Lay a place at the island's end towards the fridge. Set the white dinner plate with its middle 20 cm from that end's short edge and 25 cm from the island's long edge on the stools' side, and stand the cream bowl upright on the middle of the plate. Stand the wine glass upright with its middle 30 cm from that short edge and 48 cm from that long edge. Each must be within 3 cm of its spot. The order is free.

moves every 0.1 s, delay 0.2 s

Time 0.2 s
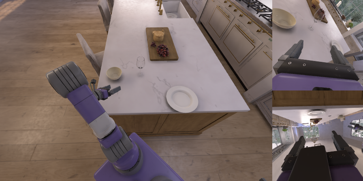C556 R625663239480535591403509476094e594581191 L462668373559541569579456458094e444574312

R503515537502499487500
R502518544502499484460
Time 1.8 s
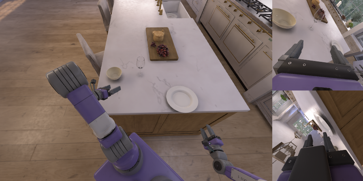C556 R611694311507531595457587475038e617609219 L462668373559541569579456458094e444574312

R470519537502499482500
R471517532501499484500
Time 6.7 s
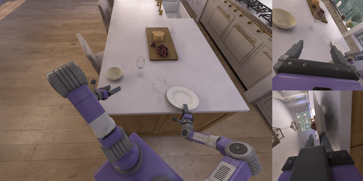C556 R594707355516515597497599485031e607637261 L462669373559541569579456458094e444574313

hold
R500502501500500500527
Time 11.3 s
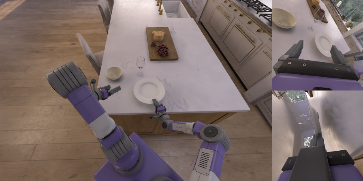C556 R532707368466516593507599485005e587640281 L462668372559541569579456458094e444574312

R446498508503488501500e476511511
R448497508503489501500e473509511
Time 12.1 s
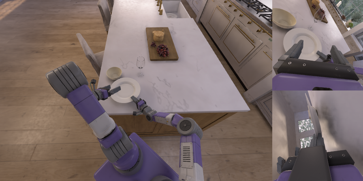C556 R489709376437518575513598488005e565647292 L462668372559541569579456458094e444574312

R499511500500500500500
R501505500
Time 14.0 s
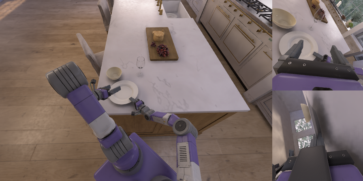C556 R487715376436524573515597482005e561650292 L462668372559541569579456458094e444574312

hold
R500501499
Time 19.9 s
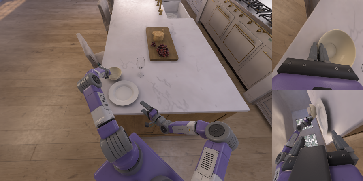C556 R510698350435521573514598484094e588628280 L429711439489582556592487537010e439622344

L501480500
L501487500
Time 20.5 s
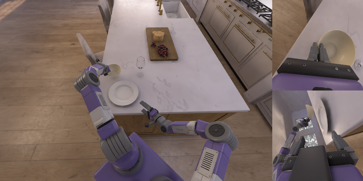C556 R510698350435521573514598484094e588628280 L429701439489582556592487537010e438615341

L503496491500502499500
L505492480500503499500
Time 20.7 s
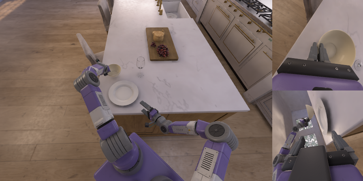C556 R510698350435521573514598484094e588628280 L429701439489582556592487537010e438615341

L508488467501505499500
L512486457501507499500
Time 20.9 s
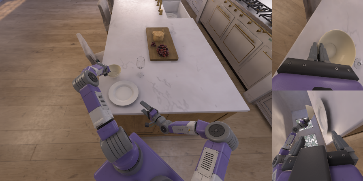C556 R510698350435521573514598484094e588628279 L430701436490582556593487535010e437614340

L515486451500508499500
L518489451499509500500
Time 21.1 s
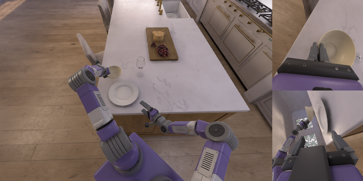C556 R510698350435521573514598484094e589628280 L431699431492582557594486532010e437606337

L522494453499509500500e529464488
L525498455500509499500e533471493
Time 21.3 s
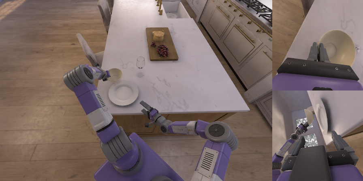C556 R510698350435521573514598484094e588628280 L435695418497582558596486525010e439596332

L529505460500508499500e530481498
L531512466500507500500e525491503
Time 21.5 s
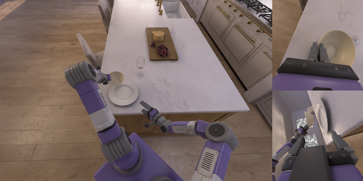C556 R510697350435521573514598484094e589628280 L440694408501582557597486518010e445588330

L527519477500505500500
L519521488500503499500
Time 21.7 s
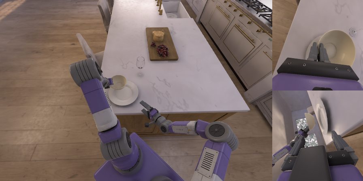C556 R510697350435521573514598484094e588628280 L446695400504582557598486512010e451583329

L511522495500502499500
L505521498
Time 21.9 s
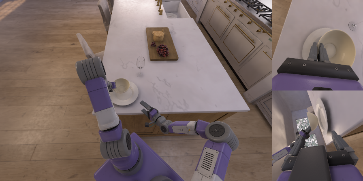C556 R510697350435521573514598484094e588628280 L451700396506582557599486509010e456583331

L502518499
L502515499
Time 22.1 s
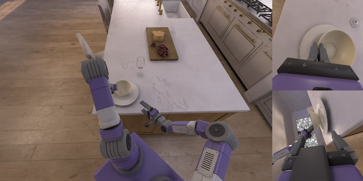C556 R510697350435521573514598484094e588628280 L453705395507582557599486508010e458586334

L501509500
L500502500
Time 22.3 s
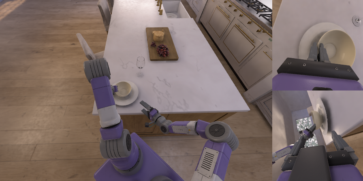C556 R510697350435521573514598484094e588628280 L453708395507582557599486508010e459589337

hold
hold
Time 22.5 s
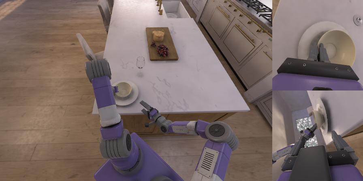C556 R510697350435521573514598484094e588628280 L453710395507582557599486508010e459591339

L500501500499500501530
hold
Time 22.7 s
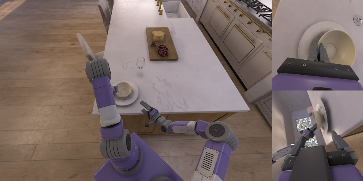C556 R510697350435521573514598484094e588628280 L453710395507582557599486508010e459591339

L500501500500500500500
R500500500
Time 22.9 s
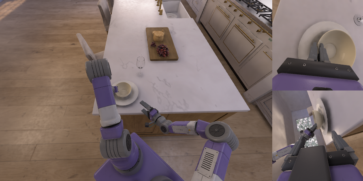C556 R510697350435521573514598484094e588628280 L453710395506582557599487508010e460591339

hold
hold
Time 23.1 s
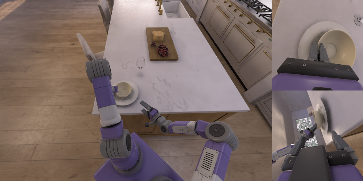C556 R510697350435521573514598484094e588628280 L453710395506582557599487508015e460591339

hold
hold
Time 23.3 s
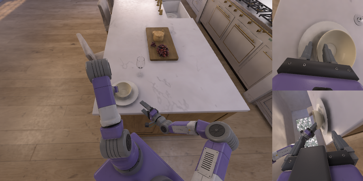C556 R510697350435521573514598484094e588628280 L453710395506582557599487508037e460591339

L500499499
L500493495
L499485490
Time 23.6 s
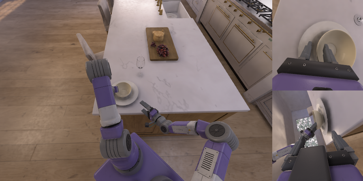C556 R510697350435521573514598484094e588628280 L453710395506582557599487508040e460591339

L499473483
L500464479500501500540
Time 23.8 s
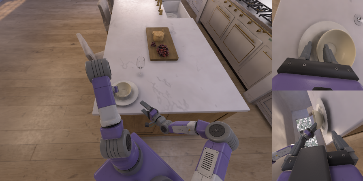C556 R510697350435521573514598484094e588628280 L453709394506582557599487508040e460590338

L511465493500502501540
L525471514501503501540
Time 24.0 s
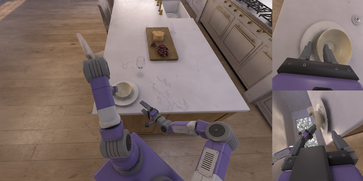C556 R510697350435521573514598484094e588628280 L453704391506582557599487508040e459585333

L534478529501504502540
L536482534501505503540
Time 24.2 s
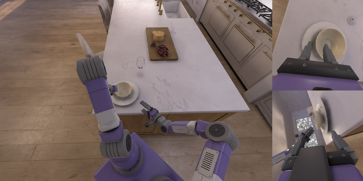C556 R510697350435521573514598485094e589628280 L455695389506582557599487507040e459578328

L536483535501505503540
L536482535501505502528
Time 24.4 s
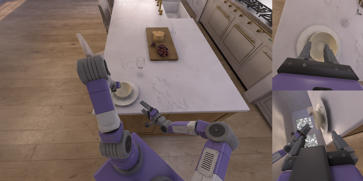C556 R510697350435521573514598484094e588628280 L462690394507581558599489504051e462576326

L536482535501505502500
L535483535502505502500
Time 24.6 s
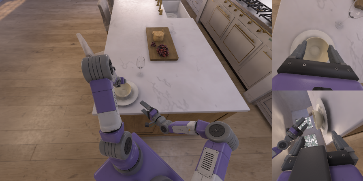C556 R510697350435521573514598484094e588628280 L468688400507581558600491501073e466576327

L536483535502505502500
L536483535502504503500e510510511
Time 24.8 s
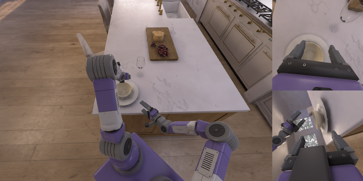C556 R510697350435521573514598484094e588628280 L477683410508581558600492496082e470577328

L535483535502504503500e508513513
L533483535502504502500e508515515
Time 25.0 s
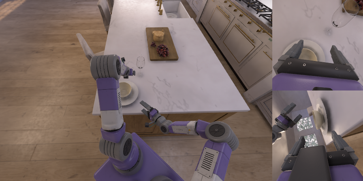C556 R510697350435521573514598484094e588628280 L485679417509580559600494492094e472579330

L532485531501505502500
L528487527501504502500
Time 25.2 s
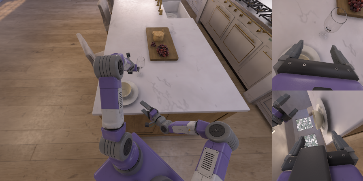C556 R510697350435521573514598484094e588628280 L491676423509580560599496490094e474581333

L520490520501503501500
L513493513
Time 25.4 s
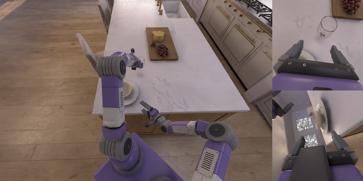C556 R510697350435521573514598484094e588628280 L500672432510579560599498486094e476585336

L506497506501501500500
L502499502
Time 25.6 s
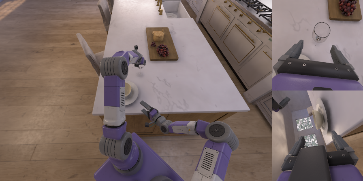C556 R510697350435521573514598484094e588628280 L505670437511579560599499483094e477588339

hold
hold
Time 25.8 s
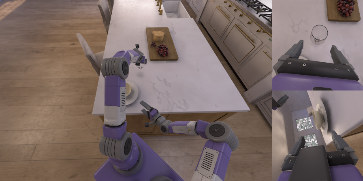C556 R510697350435521573514598484094e588628280 L507669438511579560598500483094e478589340

L500500500
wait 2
L502508506
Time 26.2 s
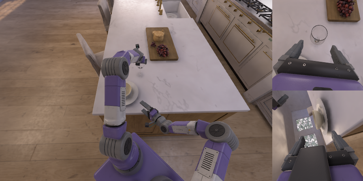C556 R510697350435521573514598484094e588628280 L507669438511579561598500482094e478589340

L504518513
L504528521
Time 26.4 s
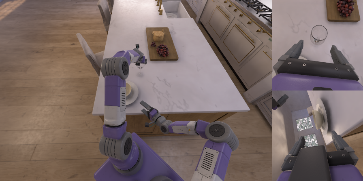C556 R510697350435521573514598484094e588628280 L507669439511579561598500482094e478589340

L505532525
L504531523
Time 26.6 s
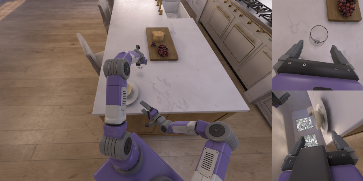C556 R510697350435521573514598484094e588628280 L508674442511579560598500482094e479593343

L503525519
L502518514
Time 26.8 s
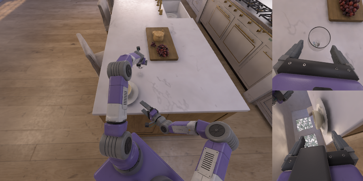C556 R510697350435521573514598484094e588628280 L509680446511579560598500483094e480601347

L502513510
L501507506
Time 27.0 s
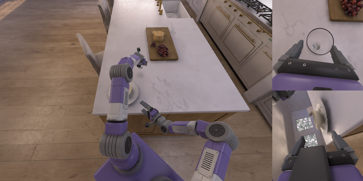C556 R510697350435521573514598484094e588628280 L509686451511579560598500483094e481608350

hold
hold
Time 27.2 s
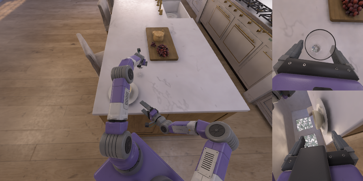C556 R510697350435521573514598484094e588628280 L510689453511579560598500482094e482613352

L500500500500500500494
hold
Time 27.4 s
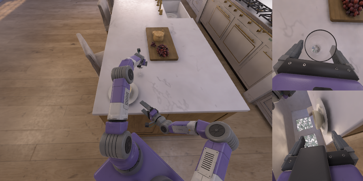C556 R510697350435521573514598484094e588628280 L510689453511579560598500482094e482614352

hold
hold
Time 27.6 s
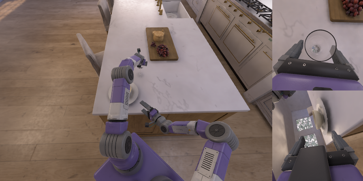C556 R510697350435521573514598484094e588628280 L510689454511579561598500482094e482614352

L500500499500500500494
hold
